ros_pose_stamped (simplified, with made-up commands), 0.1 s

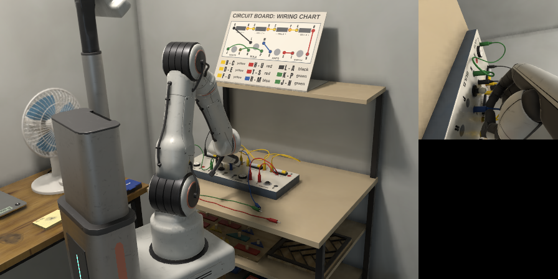R 547 326 811, 70 12 -70, 0 99 17, 0, tips 21 56 153, 27 76 154, 9 64 90, -14 60 80, -31 59 72. Camera -537 -967 1519, 56 75 -34, 79 -61 -5
pose: {position: {x: 0.5469, y: 0.3257, z: 0.8106}, orientation: {x: 0.032, y: 0.922, z: 0.078, w: 0.378}}
gripper: {position: 0.0000}
thumb: {thumb_x: 0.0205, thumb_y: 0.0561, thumb_z: 0.1528}
index: {index_x: 0.0266, index_y: 0.0759, index_z: 0.1542}
middle: {middle_x: 0.0091, middle_y: 0.0636, middle_z: 0.0898}
ring: {ring_x: -0.0145, ring_y: 0.0601, ring_z: 0.0797}
little: {little_x: -0.0313, little_y: 0.0591, little_z: 0.0723}

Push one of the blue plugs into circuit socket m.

pose: {position: {x: 0.5457, y: 0.3244, z: 0.8117}, orientation: {x: 0.030, y: 0.922, z: 0.074, w: 0.379}}
thumb: {thumb_x: 0.0245, thumb_y: 0.0511, thumb_z: 0.1538}
index: {index_x: 0.0256, index_y: 0.0820, index_z: 0.1552}
middle: {middle_x: 0.0091, middle_y: 0.0616, middle_z: 0.1008}
ring: {ring_x: -0.0145, ring_y: 0.0571, ring_z: 0.0907}
little: {little_x: -0.0303, little_y: 0.0561, little_z: 0.0813}
